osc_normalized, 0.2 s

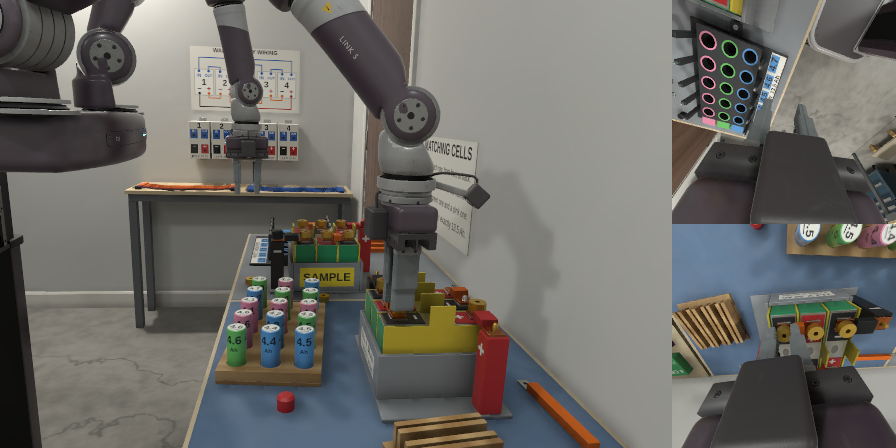R 538 -334 132, 0 0 -100, -6 100 0, 19. L 336 269 179, 0 0 -100, -99 -12 0, 34. Base. Camera 364 -890 349, 16 96 -21, 99 -15 3

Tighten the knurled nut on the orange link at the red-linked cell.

[0.000, 0.000, 0.000, 0.000, 0.001, -0.007, 0.99, 0.000, 0.000, 0.000, 0.000, 0.000, 0.000, 0.28, 0.000, 0.000, 0.000]
